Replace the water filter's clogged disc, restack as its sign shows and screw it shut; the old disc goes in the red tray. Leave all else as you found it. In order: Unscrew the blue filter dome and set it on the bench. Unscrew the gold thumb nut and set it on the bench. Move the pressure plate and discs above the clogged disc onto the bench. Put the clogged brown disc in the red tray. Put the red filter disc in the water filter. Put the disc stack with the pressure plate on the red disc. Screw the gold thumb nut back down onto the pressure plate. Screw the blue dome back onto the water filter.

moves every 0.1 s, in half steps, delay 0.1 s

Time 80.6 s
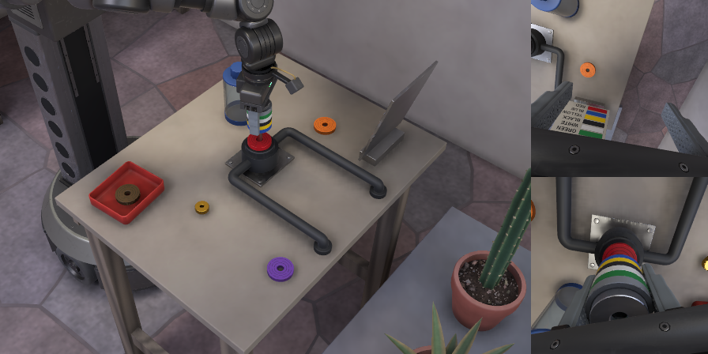C547 R493752515500600500469500405054e433663511 L533701574500600500562500579110e502626630

R500544500
R500536500
R498526501
R498512501
hold
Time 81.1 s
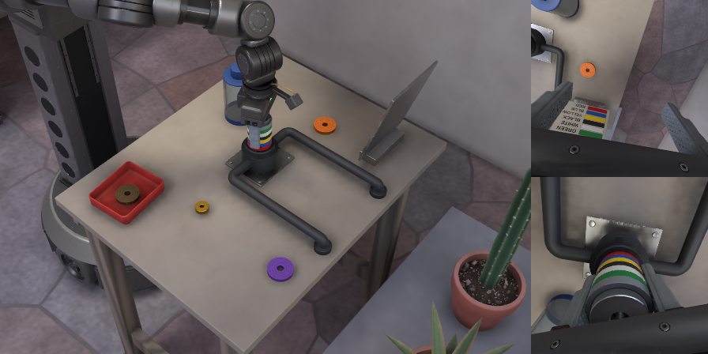C547 R493760515500600500469500405054e435669510 L533701574500600500562500579110e502626630

hold
R500500500500500500514
hold
hold
hold
R500496500
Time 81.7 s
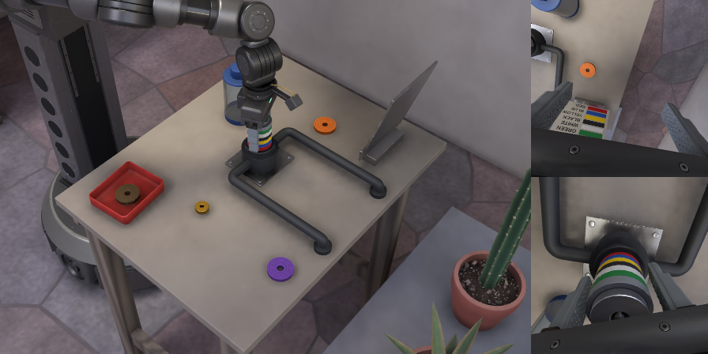C547 R493760515500600500469500405068e435669511 L533700574500600500562500579110e502626630

R500482500
R500462500
R498434501
R498410501
R499398498500494500500
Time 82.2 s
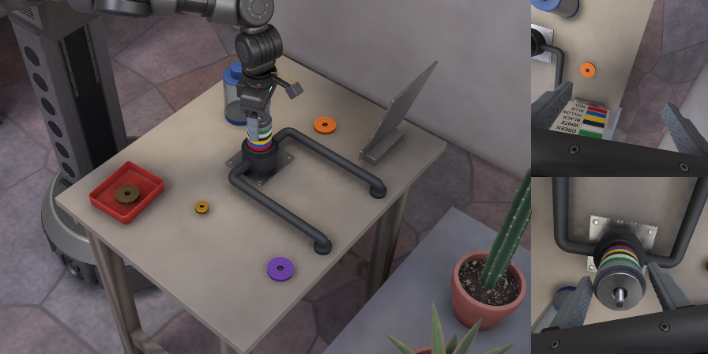C547 R493747515500600500469500405068e433660511 L533701574500600500562500579110e502626630

R497398495500488500500
R488418486500480500500
R478448474500474500500
R462488455500462500500
R449522440501452502500
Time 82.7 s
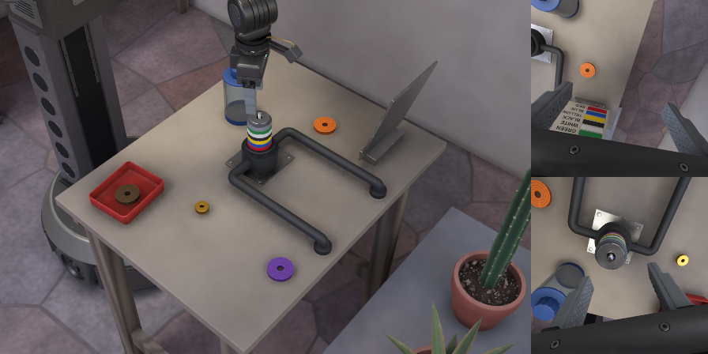C547 R489730509501600500490500400068e426647509 L533700574500600500562500579110e502626630

R443548435501442502500
R446564435500436500500
R448574438500432500500e466536436
R449578440500430500500e465550434
R451580442500432500500e466556439
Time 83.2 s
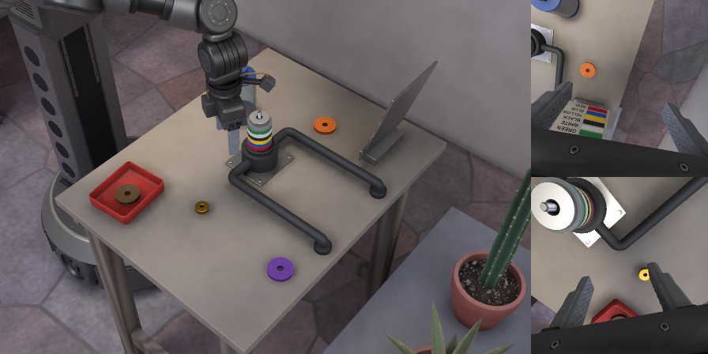C547 R474747492500600500548500412068e416653491 L533700574500600500562500579110e502626630

R453582445500436500500e467560445
R455580448500444500500e469560451
R460574455500452500500e471562457
R469556465499466498500
R480538477497480499500
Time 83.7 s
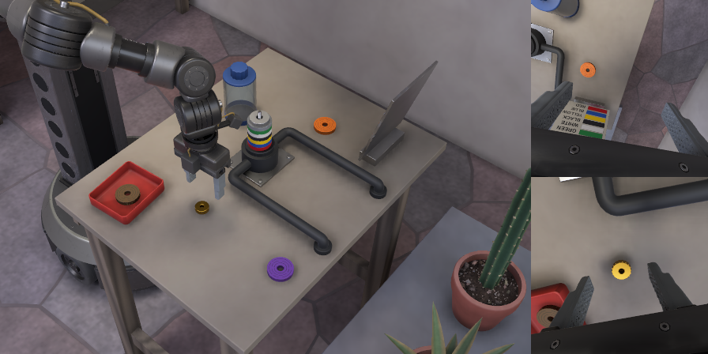C547 R463767480500600500583500444068e408669479 L533700574500600500562500579110e502626630

R490518490498490501500
hold
hold
hold
R500510500500502500480
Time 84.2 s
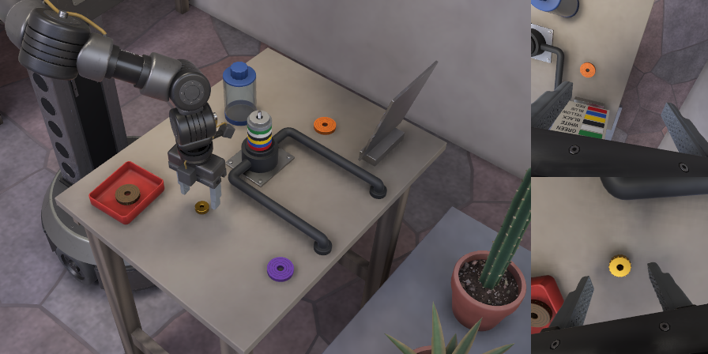C547 R462769478500600500585500448068e408670479 L533701574500600500562500579110e502626630

R500522500
R500530500
R500532500
R500530500
R500522500e501526497
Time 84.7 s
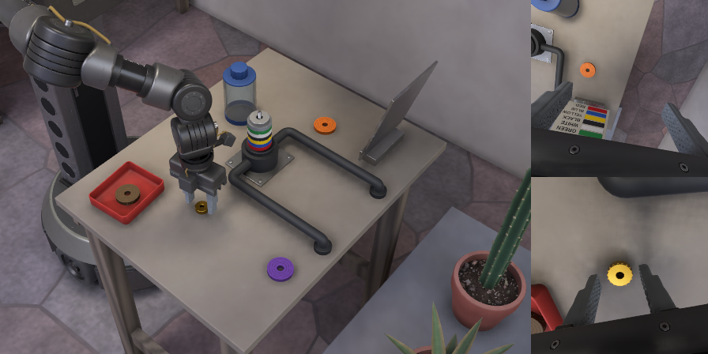C547 R462777478499600500585500447048e409675479 L533701574500600500562500579110e502626630

Re498516497
R500502500
hold
hold
R500500500500500500460
R500500500500500500460
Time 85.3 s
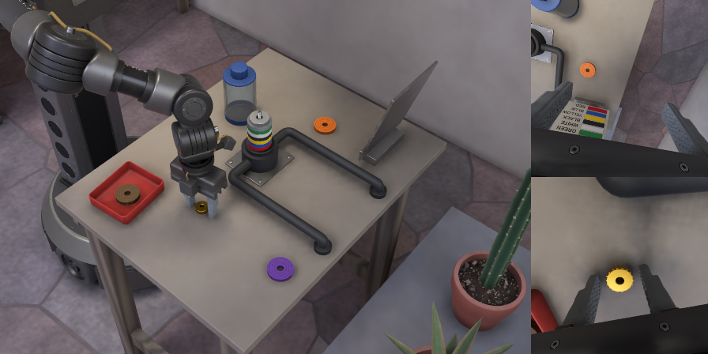C547 R462778478500600500585500447048e409677479 L533700574500600500562500579110e502626629

R500500500500500500460
R498500501500500500462
hold
hold
R500490500500498500500
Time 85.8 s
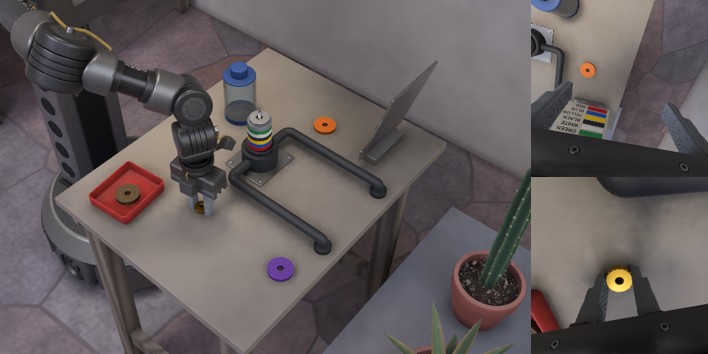C547 R462778478500600500585500447028e409677479 L533700574500600500562500579110e502626629

R500474500500496500500
R502448503500486500500
R506422508500472500500
R514404517500458500500
R524398528500446500500
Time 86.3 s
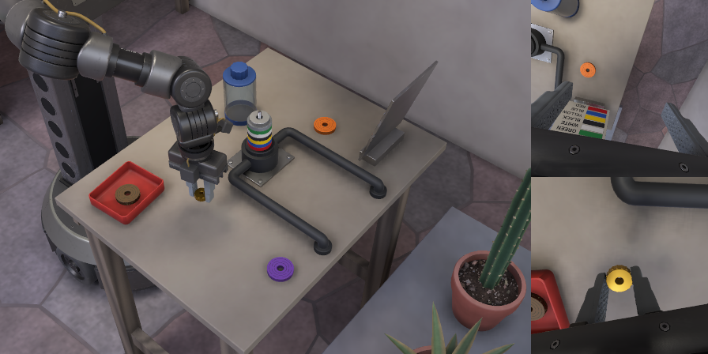C547 R464763480500600500593500464028e408665480 L533700574500600500562500579110e502626629

R531402539500438500500
R541410550500434500500
R548422557501434502500
R554430565501432502500
R561442572500432500500
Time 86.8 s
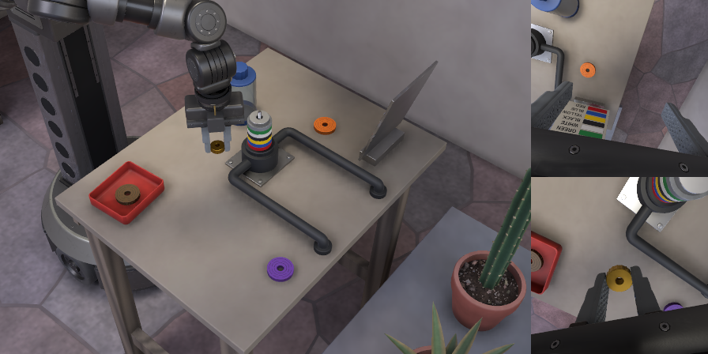C547 R477738495500600500595500530028e415649494 L533701574500600500562500579110e502626629

R566454579499436498500e550452594
R566470579500442500500e548450610
R561484572500452500500e546466607
R549502558500464500500e536492577
R532518536502476499500e525506544
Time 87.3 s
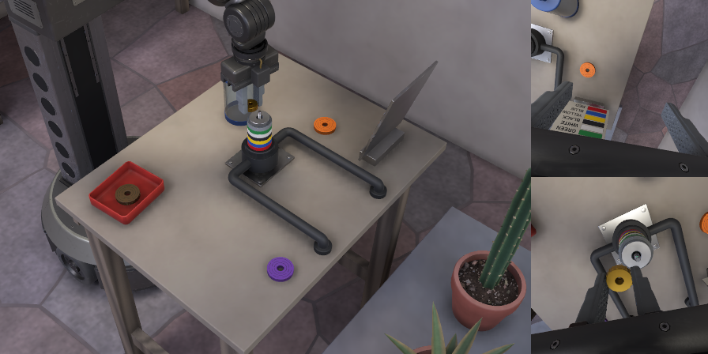C547 R491733513499600499574501567028e428640519 L533700575500600500562500579110e502626630

R514522517502486499500
hold
hold
hold
hold
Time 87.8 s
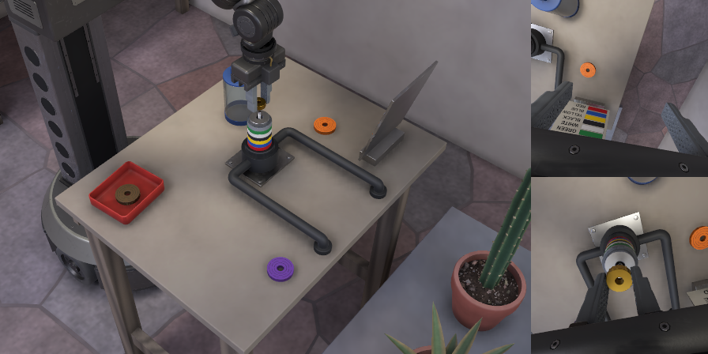C547 R493736515500600500570500571028e430641521 L533700574500600500562500579110e502626630

R502510499
R503518498
R502520499
R500518500
R498518501
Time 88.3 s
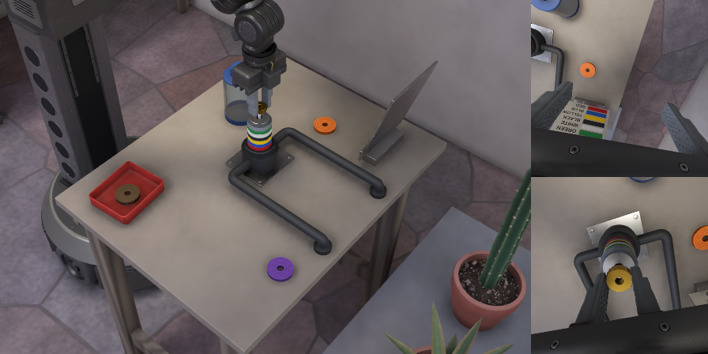C547 R494740515500600500570500571028e431644521 L533701574500600500562500579110e502626630

R498514501
R499508498
hold
hold
R500502500500532500500
R499502498500568500500
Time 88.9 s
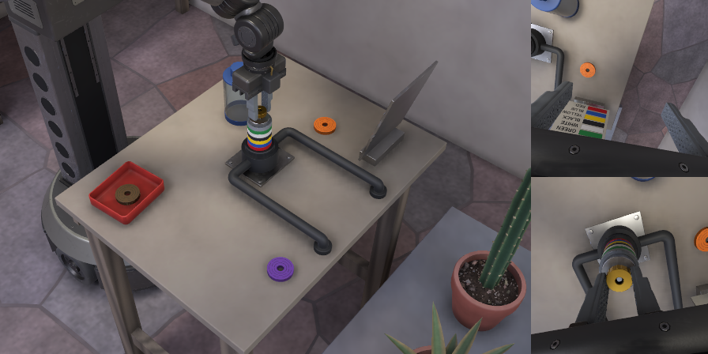C547 R493742515500600500572500570028e431645520 L533700574500600500562500579110e502626630

R500502500500594500500e500526476
R499502498500608500500
R499502498502614499500e499536467
R497502499500618500500
R497502499500618500500
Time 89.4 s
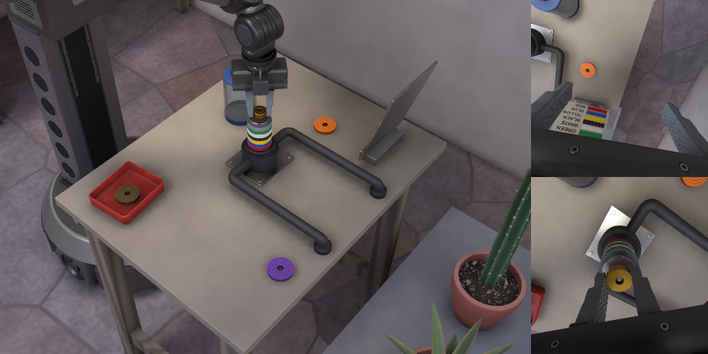C547 R493742515500600500599500485028e432653514 L533701574500600500562500579110e502626630

R497502499500618500500
R497502499500618500500
R497502499500618500500
R497502499500618500500e499514491
R497502499500618500500e498506494
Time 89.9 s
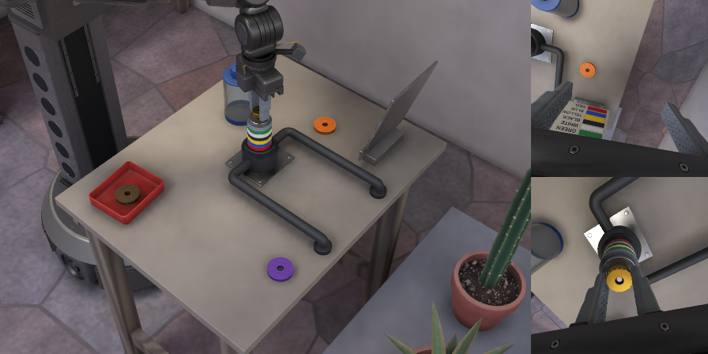C547 R493742515500600500534500406028e432659511 L533701574500600500562500579110e502626630

R496502501500616500500e497500495
R496502501500616500500e498498497
R496502501500618500500e499500498
R497502502500618500500e500502500
R497502502500618500500e500502500
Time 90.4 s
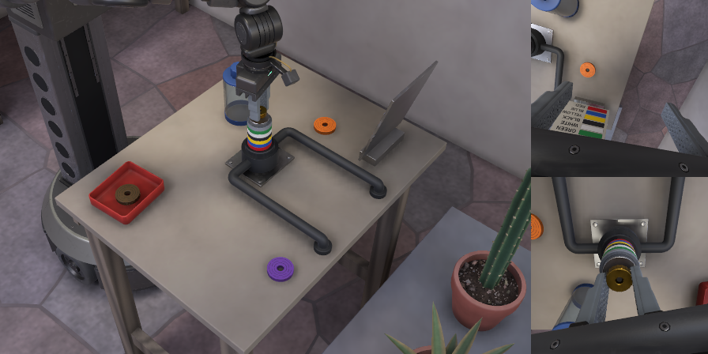C547 R493742515500600500434500425028e432659511 L533701574500600500562500579110e502626630

R498502501500616500500e500500500
R498502501500618500500e500500500
R498502501500618500500e500502500
R498502501502618499500e499500498
R498500501502618499500e502502499
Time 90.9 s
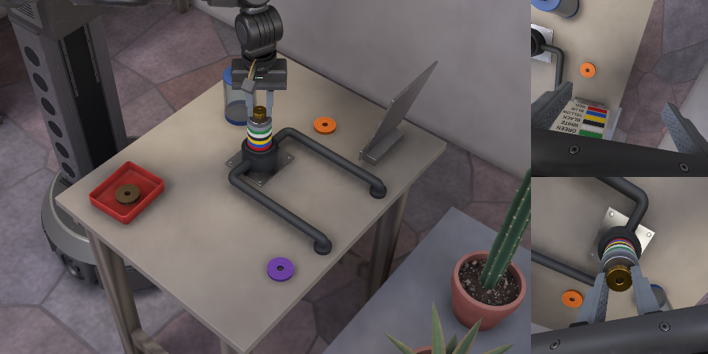C547 R493742515500600500402500522028e432658512 L533701574500600500562500579110e502626629

R498500501500618500500e499502498
R498500501500618500500e499500498
R498500501500616500500e500500500
R498500501500616500500e499502498
R500500500500616500500e496500498
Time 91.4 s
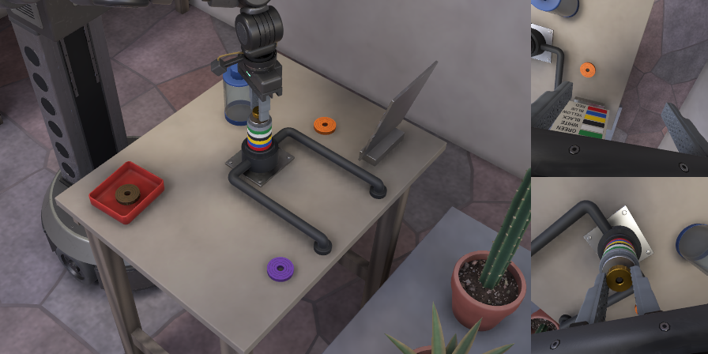C547 R494742515500600500473500596028e433659512 L533701574500600500562500579110e502626630

R500500500500616500500e496500498
R499500498500616500500
R499500498500614500500e500516493
R499500498500600500500
R500500500500580500500
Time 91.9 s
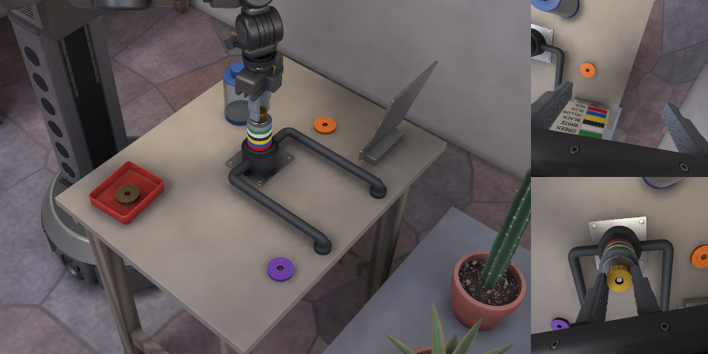C547 R493742515500600500570500572028e433662511 L533701574500600500562500579110e502626630

R499500498499546498500e502522492
R499500498500516500500
hold
hold
R499500498500500500512
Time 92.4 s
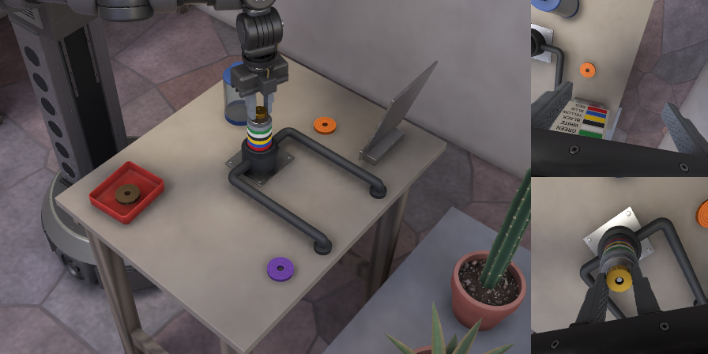C547 R493742515500600500587500549028e434664510 L533700574500600500562500579110e502626630

hold
hold
hold
R499500503500494500500
R499500503500468500500e496484501
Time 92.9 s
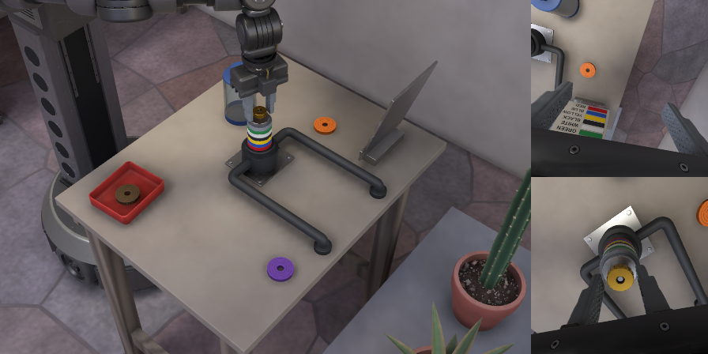C547 R493742514500600500586500550040e433664510 L533700574500600500562500579110e502626629

R499500503500436500500
R498498501500408500500
R498498501500392500500e493472505
R499500498500386500500
R500500500500384500500
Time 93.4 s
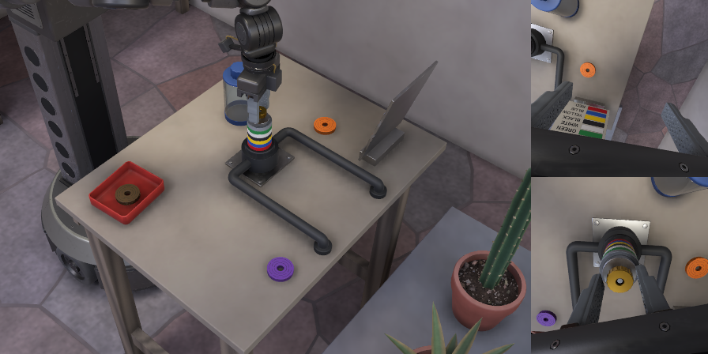C547 R493742515500600500522500598040e432658512 L533700574500600500562500579110e502626630

R500500500500382500500
R500498500499384498500
R500498500500384500500
R500500500500386500500e498492504
R500500500500384500500e499502498
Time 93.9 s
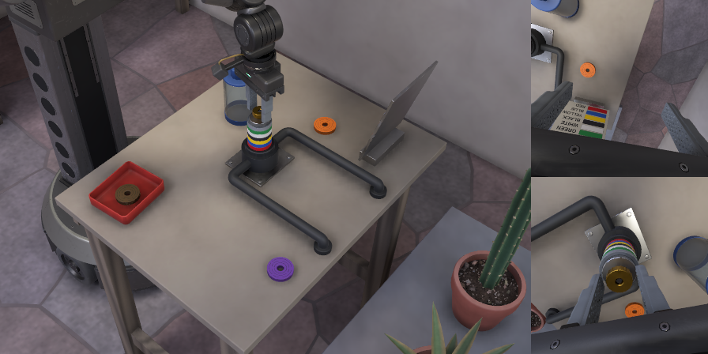C547 R493742515500600500425500566040e432653514 L533700574500600500562500579110e502626630

R500500500500384500500e499502498
R500500500500384500500e500500500
R498500501500384500500e500500500
R498498501500384500500e499500498
R500498500499384498500e500498500
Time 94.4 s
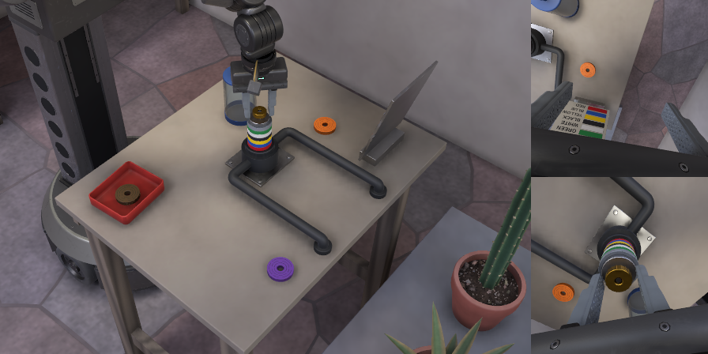C547 R493742515500600500406500465040e432653513 L533700574500600500562500579110e502626629

R500500500499384498500e501496502
R499500498500384500500e501498502
R500500500500384500500e500500500
R500500500500384500500e500500500
R500500500500384500500e500502500
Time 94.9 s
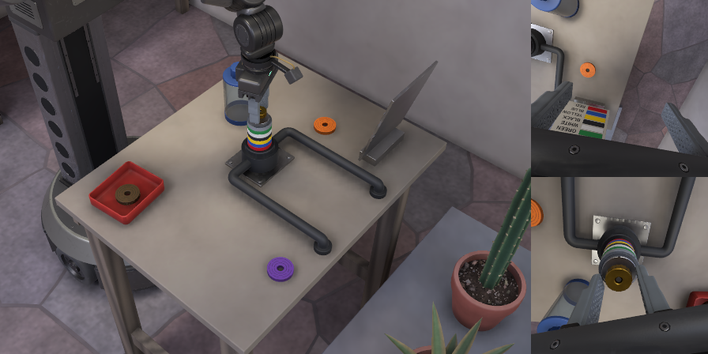C547 R493742515500600500485500401040e432653514 L533700574500600500562500579110e502626630

R500500500500382500500e500502500
R500500500500384500500e499502498
R500498500499384498500e500496500
R500500500499382498500e500498500
R498500501500384500500e500500500
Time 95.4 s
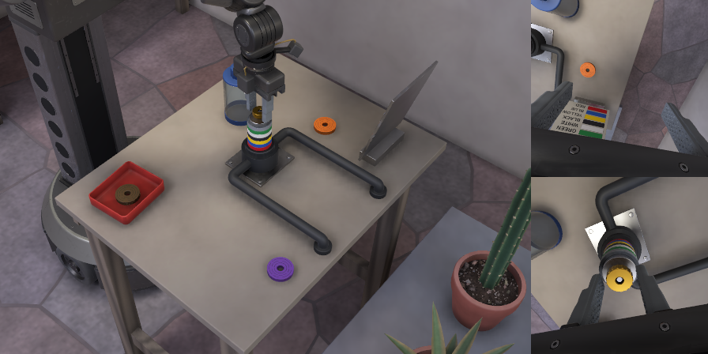C547 R493742515501600500580499440040e431653514 L533701574500600500562500579110e502626630

R498500501500386500500e502502499
R500498500500384500500
R500500500498384501500
R500500500498386501500
R501500502500400500500
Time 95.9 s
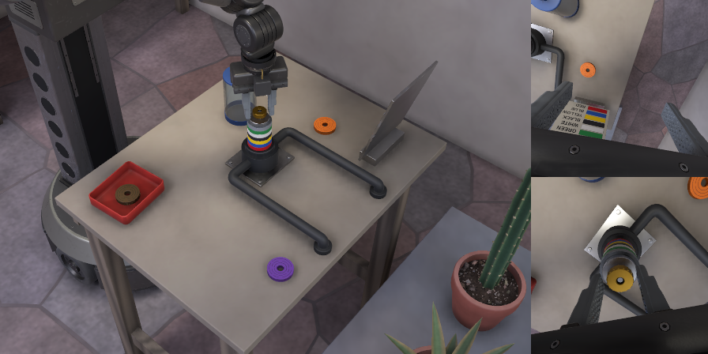C547 R493742515500600500591500541040e431649516 L533700574500600500562500579110e502626630

R500500500500422500500
R497500499500454500500
R497498499
hold
hold
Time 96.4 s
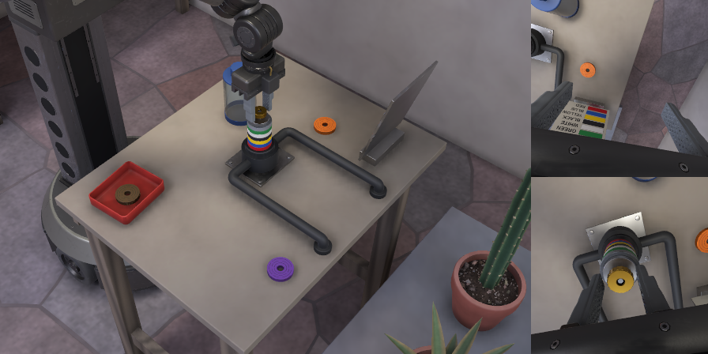C547 R493742515500600500570500571040e431645520 L533700574500600500562500579110e502626630

R500500500500502500460
R500500500
R500500500500500500500
hold
R499500498500506500500
R499500498500532500500
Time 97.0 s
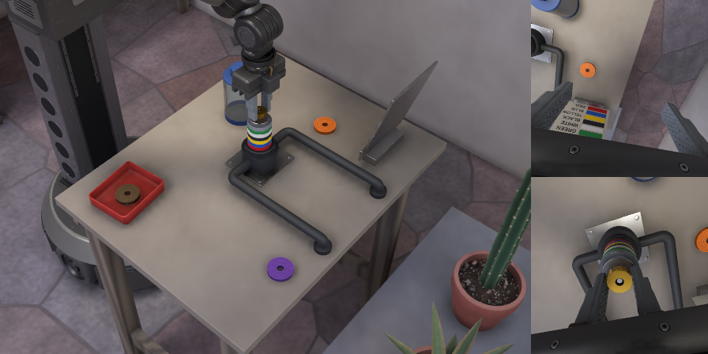C547 R493742515500600500571500571029e431645520 L533700574500600500562500579110e502626630

R499500498500564500500
R500500500500592500500
R500500500502608499500e501528473
R499500498502614499500e502540467
R499500498500616500500
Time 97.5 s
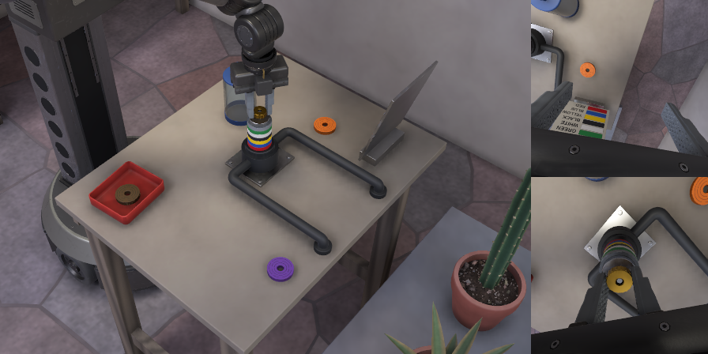C547 R493742515500600500600500505029e432652515 L533701574500600500562500579110e502626630

R497500499500614500500
R497500499500616500500
R497500499500616500500
R497500499500618500500
R497500499500616500500e501512494
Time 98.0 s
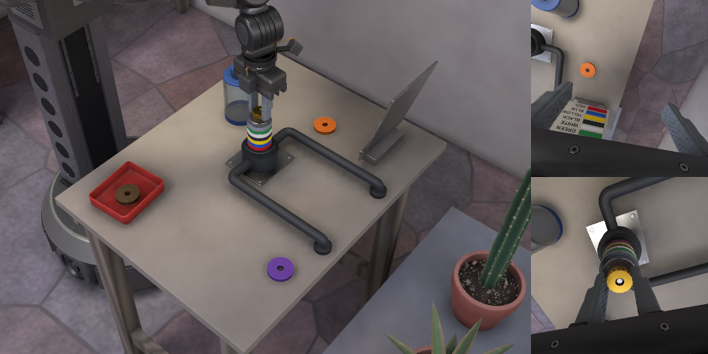C547 R494742515500600500553500415029e433659512 L533701574500600500562500579110e502626630

R497500499500614500500e499500498
R496500501500616500500e499498498
R496500501500616500500e498500497
R496500501500616500500e500498500
R496500501500616500500e499500498
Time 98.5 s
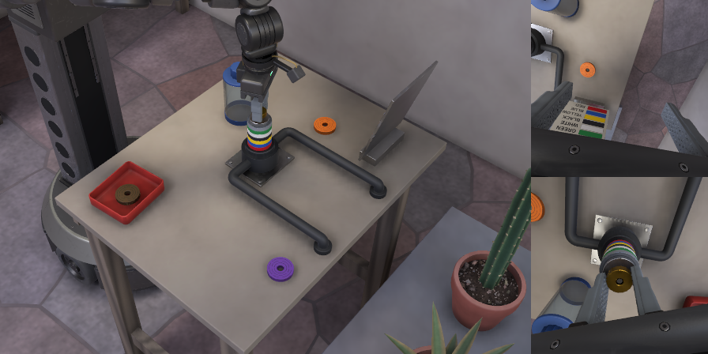C547 R494742515500600500451500413029e432659511 L533701574500600500562500579110e502626630

R496500501500616500500e499500498
R497500502500616500500e496498498
R497500502500616500500e498496501
R497500502500616500500e496498498
R497500502502614499500e502500499
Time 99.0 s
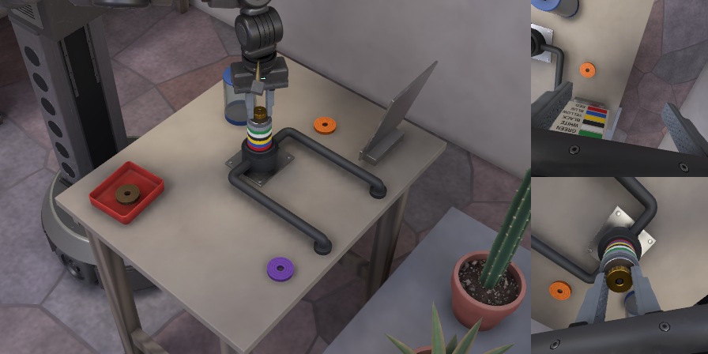C547 R493742515500600500400500502029e432659511 L533701574500600500562500579110e502626630

R498500501502614499500e498498497
R498500501500616500500e500502500
R498500501500618500500e499502498
R498500501500616500500e497496499
R498500501500614500500e498496501
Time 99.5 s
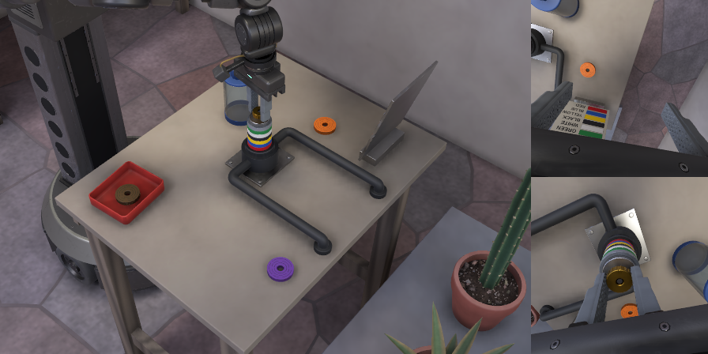C547 R493743515500600500453500588029e432659511 L533701574500600500562500579110e502626630

R498500501500616500500e499502498
R498500501500616500500e498502497
R500500500500618500500
R500500500500612500500e501518494
R499500498500598500500
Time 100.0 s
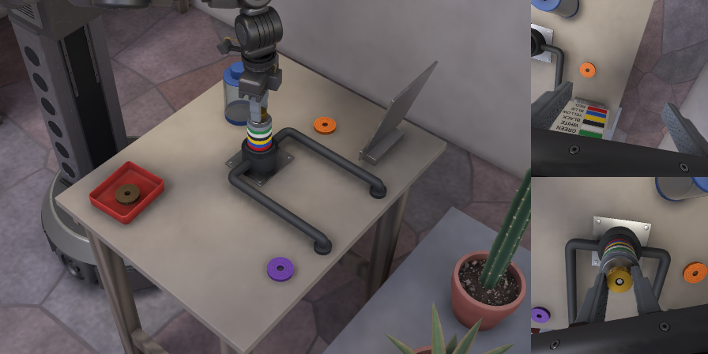C547 R493743515500600500554500584029e433661511 L533701574500600500562500579110e502626630

R500500500500580500500
R499500498500548500500e500522493
hold
hold
R499500498500500500500
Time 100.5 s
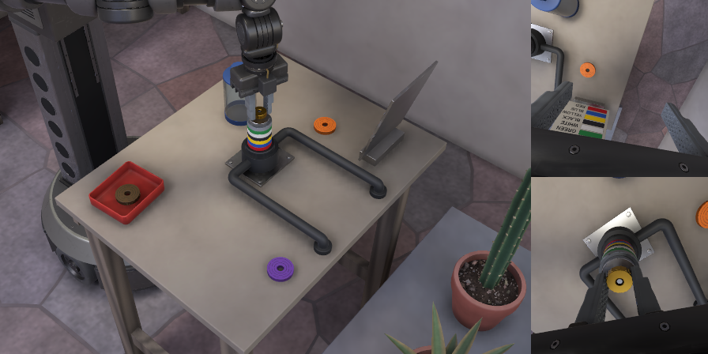C547 R493743515500600500587500549029e433665510 L533701574500600500562500579110e502626630

hold
R499500498500500500511
hold
hold
hold
R500500500500496500500
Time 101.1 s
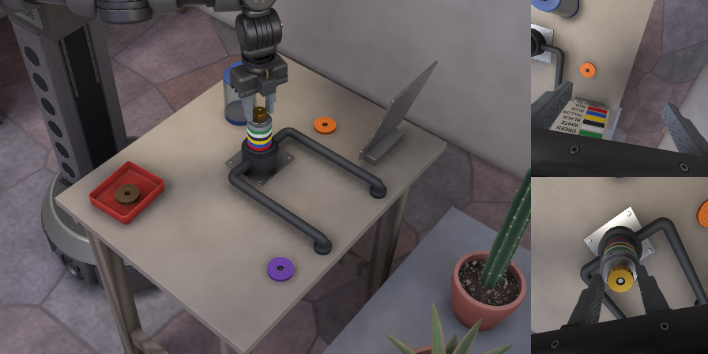C547 R493743515500600500587500549040e433665510 L533700574500600500562500579110e502626629

R501500502499470498500e496480501
R501498502499438498500e495464506
R498498501500410500500
R498500501500394500500
R500500500500386500500
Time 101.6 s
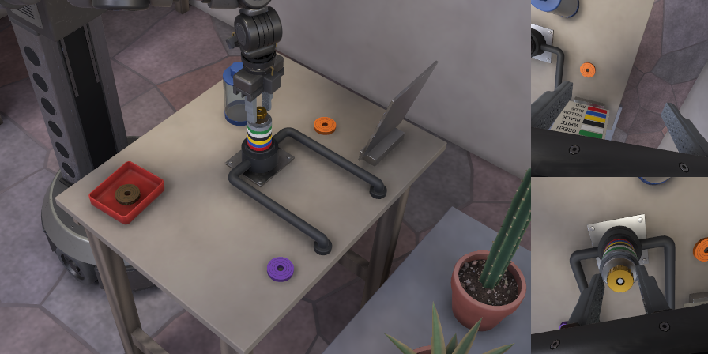C547 R493743515500600500543500590040e432659511 L533700574500600500562500579110e502626629

R500500500500384500500
R500498500500384500500e497470514
R498498501500386500500e498478511
R498498501500386500500
R500502500500384500500e501500502
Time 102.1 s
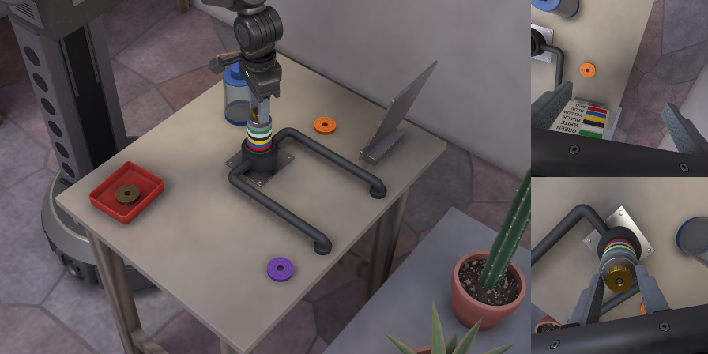C547 R493743515500600500442500582040e432653514 L533700574500600500562500579110e502626629

R502500499499384498500e502502499
R500500500500384500500e501504497
R499498498500384500500
R500500500500384500500e499496503
R498500501499382498500e499504496
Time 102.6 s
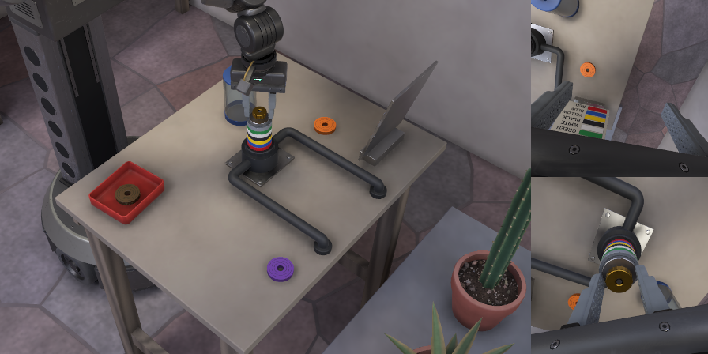C547 R493743515500600500401500489040e432653514 L533700574500600500562500579110e502626630

R500500500499384498500
R500500500500384500500e501500502
R500498500498384501500e500504500
R498500501500384500500e501504497
R500500500500384500500e499500498
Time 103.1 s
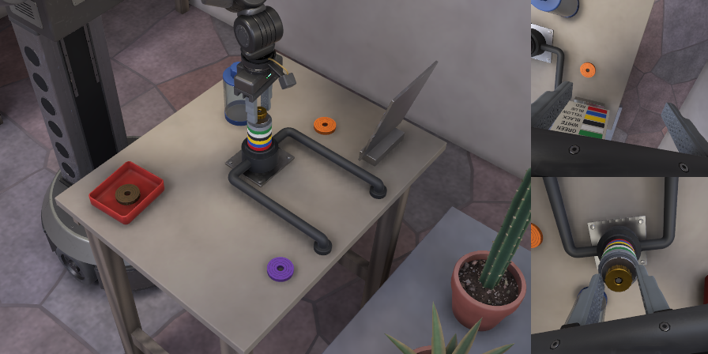C547 R493743515500600500462500408040e432653513 L533700574500600500562500579110e502626630

R500500500500382500500e501500502
R500500500500382500500e500502500
R500498500500384500500e499500498
R500500500500384500500e496498498
R500500500500382500500e498498501
